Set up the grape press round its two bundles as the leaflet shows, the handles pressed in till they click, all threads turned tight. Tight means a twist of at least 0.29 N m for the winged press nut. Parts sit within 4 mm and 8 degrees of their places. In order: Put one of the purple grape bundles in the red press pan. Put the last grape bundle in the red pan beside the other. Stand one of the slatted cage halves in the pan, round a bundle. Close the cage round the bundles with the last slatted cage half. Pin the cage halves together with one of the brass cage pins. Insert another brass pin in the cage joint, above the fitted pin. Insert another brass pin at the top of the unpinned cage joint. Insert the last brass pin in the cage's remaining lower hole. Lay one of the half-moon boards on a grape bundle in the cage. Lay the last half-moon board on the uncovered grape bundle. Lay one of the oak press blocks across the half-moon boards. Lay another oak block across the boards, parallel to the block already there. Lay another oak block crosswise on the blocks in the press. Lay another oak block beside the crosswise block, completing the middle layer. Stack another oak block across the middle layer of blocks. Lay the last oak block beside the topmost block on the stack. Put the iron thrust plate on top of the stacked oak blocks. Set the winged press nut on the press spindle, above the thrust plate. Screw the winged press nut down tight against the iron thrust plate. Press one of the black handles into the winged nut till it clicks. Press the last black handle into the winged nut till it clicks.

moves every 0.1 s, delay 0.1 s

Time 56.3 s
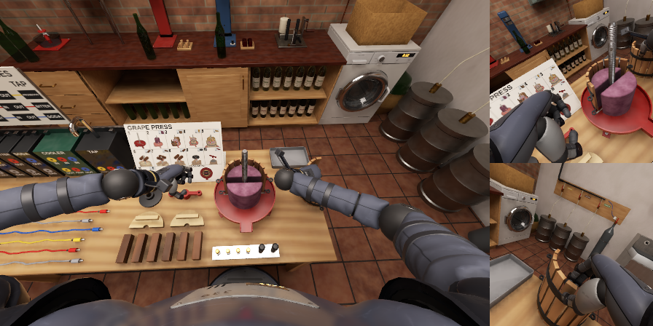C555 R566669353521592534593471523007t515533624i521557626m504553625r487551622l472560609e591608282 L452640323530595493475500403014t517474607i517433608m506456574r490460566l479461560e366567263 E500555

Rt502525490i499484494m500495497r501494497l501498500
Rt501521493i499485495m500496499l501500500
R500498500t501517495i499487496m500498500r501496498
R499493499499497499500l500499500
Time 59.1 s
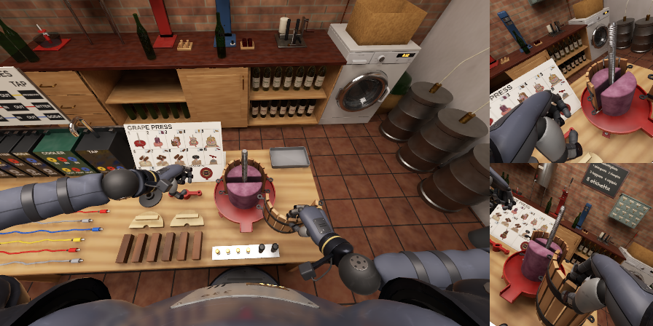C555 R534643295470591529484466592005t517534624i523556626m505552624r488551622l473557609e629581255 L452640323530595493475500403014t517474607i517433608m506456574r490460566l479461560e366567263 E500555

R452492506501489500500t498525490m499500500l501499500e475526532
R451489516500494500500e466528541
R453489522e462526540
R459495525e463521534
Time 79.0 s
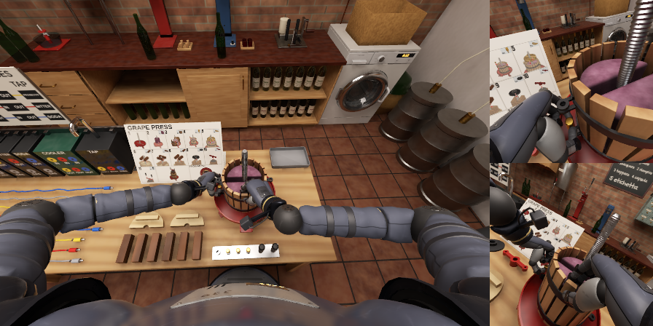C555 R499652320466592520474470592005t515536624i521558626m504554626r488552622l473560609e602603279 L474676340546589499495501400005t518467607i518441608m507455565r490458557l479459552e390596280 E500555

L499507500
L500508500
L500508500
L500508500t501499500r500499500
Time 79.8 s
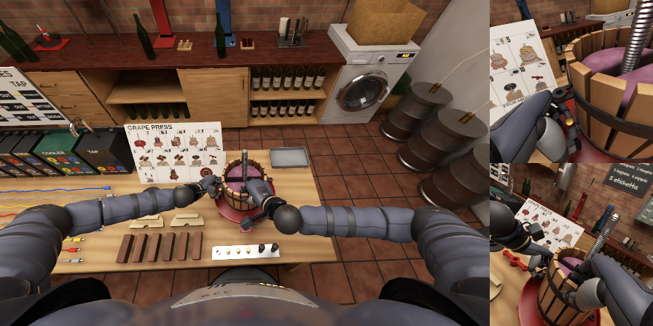C555 R499652320466592520474470592005t515536625i521558626m504554626r488552622l473560609e602603279 L474682340546589499495501400005t518468607i518440608m507455565r490458558l479459552e392600279 E500555

Lt500505500i500496500
Lt499504500i499495500m500501504r500500503l500502502
Lt499501499m500501507r500501504l501502503
Lm500501507l501502503
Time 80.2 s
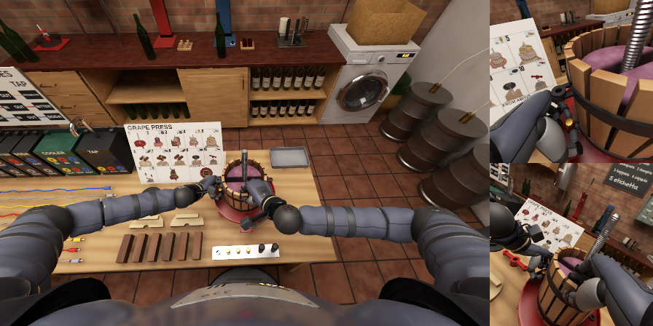C555 R499652320466592520474470592005t515536625i521558626m504554626r488552622l473560609e602603279 L474683340546589499495501400013t518473607i518435608m507455566r490459558l478459553e392600279 E500555

L499500500m500500505r500500502l501502503
Lr500500502l500500502
Lr500500502l500500502
Li500500499r500500502
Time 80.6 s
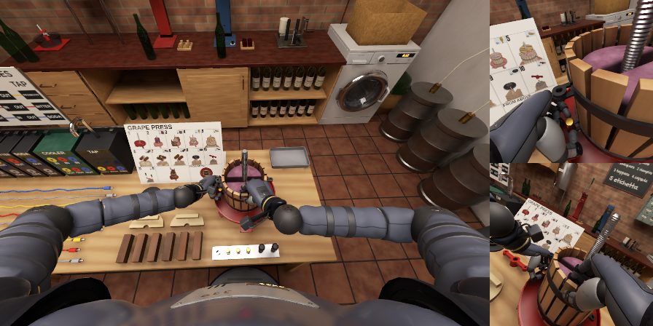C555 R499652320466592520474470592005t515536625i521558626m504554626r488552622l473560609e602603279 L474683340546589499495501400013t517473607i517433608m507456573r490460563l479461557e392600278 E500555

Lm500500501r500500502l500500502
Lr500500502
L496499501r500500502
L490497501
L483495497500499501500
L479492490500498502500
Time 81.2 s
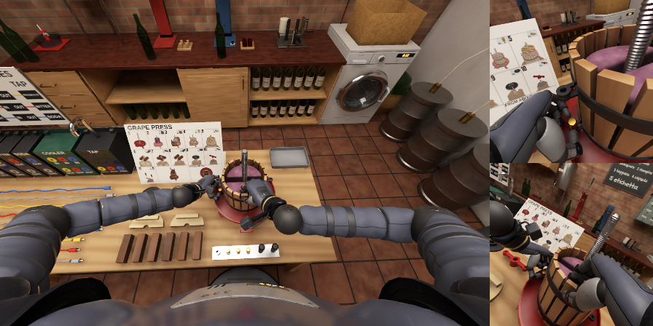C555 R499652320466592520474470592005t515536625i521558626m504554626r488552622l473560609e602603279 L472682341546589499495501400013t517473606i517433607m507456574r490460566l479461559e391599278 E500555

R500501500 L485492479500498504500t500501500i500499500e484491488
R501500500 L500494466500496506500e490499486
R502500500500499500500 L513497456500495507500
R503500500500498500500 L520498450500494508500
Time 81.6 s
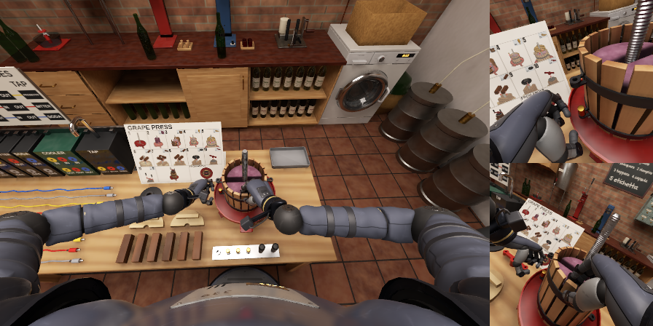C555 R500652320466592520474470592005t515536625i521558626m504554626r488552622l473560609e603603278 L467679332541591501499501400014t517474606i517432607m507456574r490460566l479461559e385597273 E500555

R503500500t496524490m500497498l500499500 L524498448500494509500
R502500500501499499500 L526498448500494509500e518525488
L529502451500493509500e527529491
R501500501 L534507454500493510500e538535490
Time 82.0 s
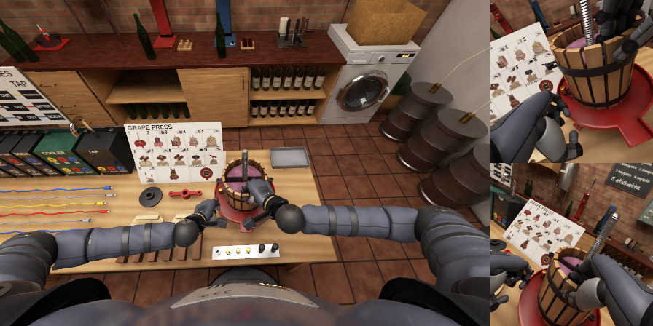C555 R500652320466592519471470591005t515536625i521558626m503554626r488552622l473559609e604602279 L476678310529596504508502400015t517474606i517432607m507456574r490460566l479461559e389606265 E500555

R501500501500500500500 L539512458499494510500e548538489
L542516463499494510500e556536488
L539519470499494509500e555529488
L533523478499496507500e547521489
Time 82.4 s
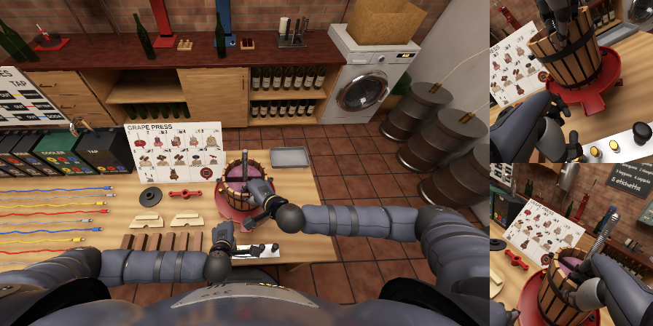C555 R500652320466592519471470591005t515536625i521558626m503554625r488552622l473559609e604602279 L491683291514599506518503402015t517474606i517432607m507456574r490460566l479461559e409621260 E500555

L523524487500498504500e533513492
L514519493500499501500
L507512497
hold
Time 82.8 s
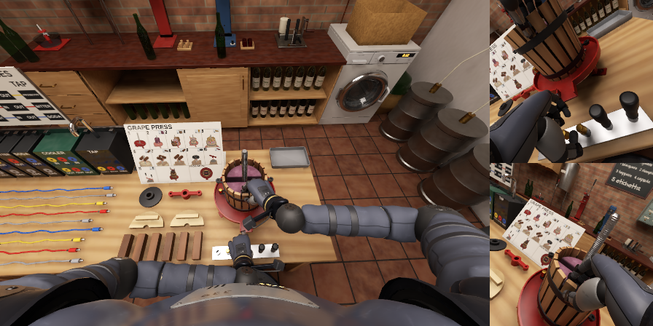C555 R500652320466592519471470591005t515536625i521558626m503554625r488552622l473559609e603602279 L501692285507600506522504403015t517474606i517432607m507456574r490460566l479461559e424628256 E500555

hold
hold
Rt497512496i500491497m500499499r500497498 L502502499
Rt499500500i500499500m500499500r500499500 L505505497
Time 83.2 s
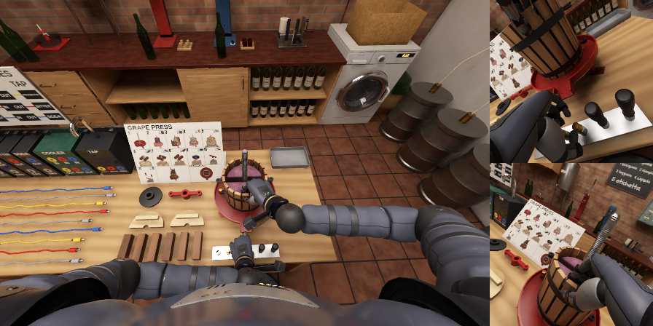C555 R500652320466592519471470591005t515536625i521558626m503554625r488552622l473559609e604602279 L502694284508600506522504403015t517474606i517432607m507456574r490460566l479461559e425628256 E500555

Rt500499500i500502500m500502500r500502500l500502500 L506510495
Rt500498500i500503500m500503500r500503500l500503500 L506514495t500496500i500504500
Rt499497500i500503500m500504500r500504500l500505500 L504513497t500495500i500505500
R500499500t499493499i500506499m500509500r500511500l500508500 L501509499
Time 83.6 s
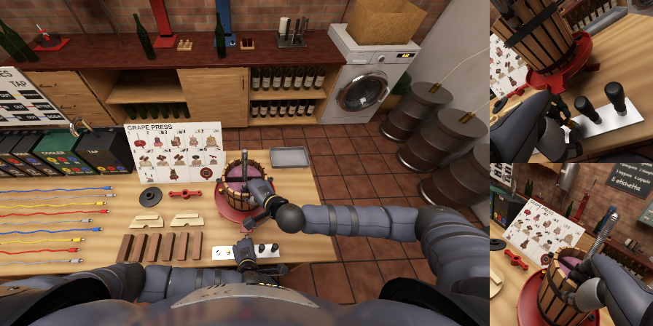C555 R500652320466592519471470591010t516534625i521561627m503556625r487555622l473562609e604602279 L505698283508600506522504403012t517472607i517434608m507456574r490460566l479461559e428629255 E500555

Ri500504499m500508500r500508500l500505500 L500505500i500505500
Rt500497500r500507500 Lt500499500i500499500
R500494500m501502500 Lt500498500i500499500
R500489499i500499500 Lt500497500
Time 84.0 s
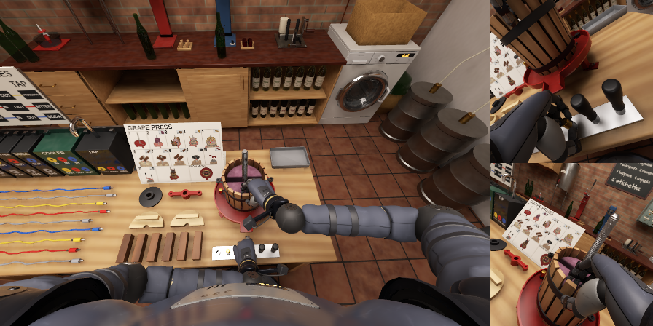C555 R500651320466592519471470591023t515528624i521566626m503565626r487565622l473568609e604602279 L505700283508600506522504403007t517469607i518436608m507456573r490460566l479461559e429629254 E500555

R502486499 Lt500497500
R506484499 Lt500497500
R515481499e516483500
R526479501498500500500 Lt500498500
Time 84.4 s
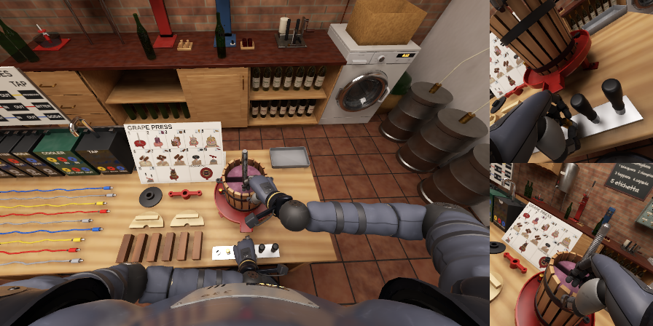C555 R502645320466592519471470591022t515528625i521565626m504565625r487566622l473568609e606600279 L505700283508600506522504403004t517465607i518436608m507456573r490460566l479461559e429629254 E500555

R536480506494500501500
R543482512490501501500
R546484515489501501500 Lt500503499i500501499
R546485515488500501500 Lt500501499i500503499m500500499r500500499l500499499
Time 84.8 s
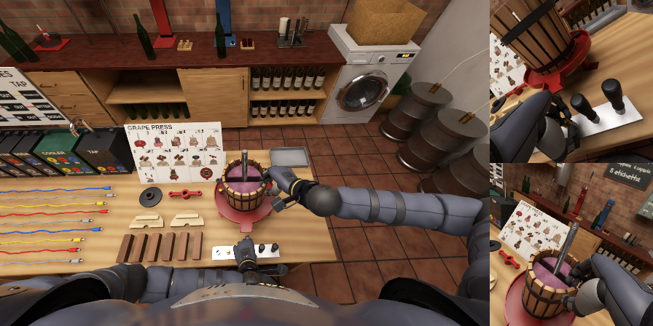C555 R519637323465593510472479594022t515528625i521565626m504565625r487566622l473568609e618586276 L505700283507600506522504403003t517464607i518436608m507456573r490460566l479461559e429629254 E500555

R547485513489500501500e526454483 Lt501499498i501504498m500500497r500500497l501500497
R546484510490501502500 L499501499l501499497
R542485507491501502500 Lm500500497r500500497
R536487504492501501500 Lm500500497r500500497l500500498
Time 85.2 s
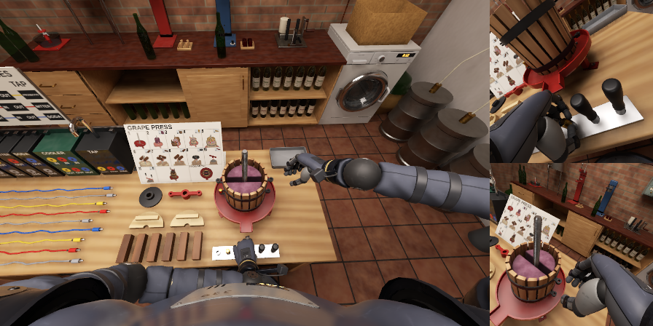C555 R537631327464593497473492596022t515528625i521565626m504565625r487566622l473568609e630567268 L505700283508600506522504403002t518464605i518437607m507456571r490460564l479461557e429629254 E500555

R525490502495500500500 Lm500500497r500500497l500500498
R514494501497500500500 Li500502500m500500497r500500497l500500498
R506498501 Li500502500m500500497r500499497l500499498
Lt500499500i500502500
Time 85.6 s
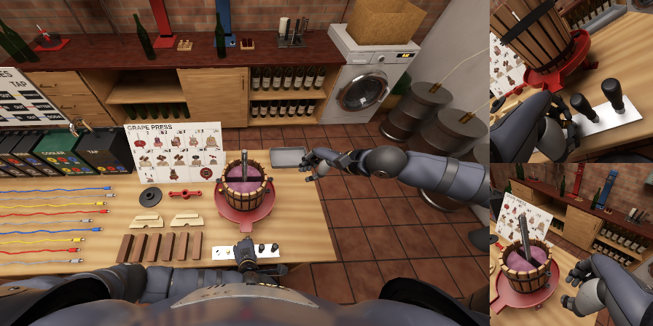C555 R548626328462592490474500597022t515528625i521565626m504565625r487566622l473568609e633559261 L504700283508600506522504403001t518463604i519439606m507456566r490460560l479460554e429629254 E500555

Li500502500l500499499
Lr499499499l500499499
Lt500499500i500502500
Lr500499499
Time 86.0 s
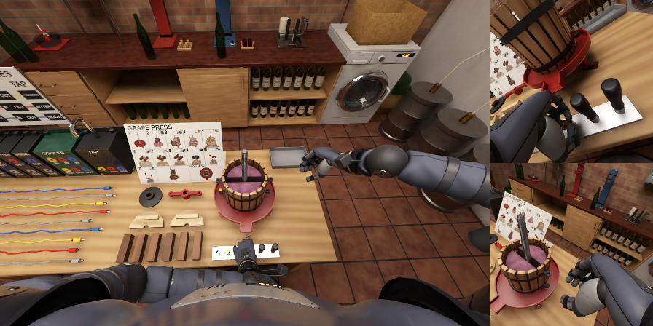C555 R549626328463592490474500597022t515528625i521565626m504565625r487566622l473568609e633559261 L505700283508600506522504403000t518462605i519440606m507456565r490459558l478459552e429629254 E500555

Lt500499500i500502500
R499500500 Lt500499500
hold
Lt499499500
